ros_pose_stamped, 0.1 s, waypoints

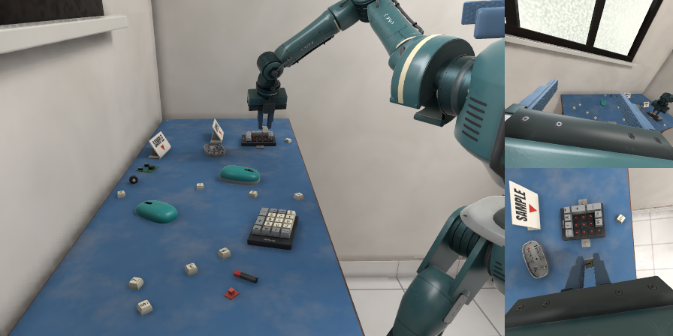R 146 -703 93, -16 -38 -91, -93 38 1, 18. L 428 96 431, 62 -78 -7, -78 -62 3, 110. Base. Camera 782 312 444, -46 -80 -38, -86 51 0
right_pose: {position: {x: 0.1460, y: -0.7035, z: 0.0929}, orientation: {x: 0.547, y: -0.810, z: 0.114, w: 0.177}}
right_gripper: {position: 0.0176}
left_pose: {position: {x: 0.4277, y: 0.0964, z: 0.4313}, orientation: {x: 0.664, y: -0.307, z: 0.609, w: 0.308}}
left_gripper: {position: 0.1100}
base: {forward: 0.0000, left: 0.0000, turn_left: 0.000}

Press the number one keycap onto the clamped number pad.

right_pose: {position: {x: 0.1175, y: -0.7373, z: 0.0789}, orientation: {x: 0.502, y: -0.839, z: 0.102, w: 0.184}}
right_gripper: {position: 0.0163}
left_pose: {position: {x: 0.4279, y: 0.0963, z: 0.4313}, orientation: {x: 0.664, y: -0.307, z: 0.609, w: 0.307}}
base: {forward: 0.0003, left: 0.0003, turn_left: 0.000}
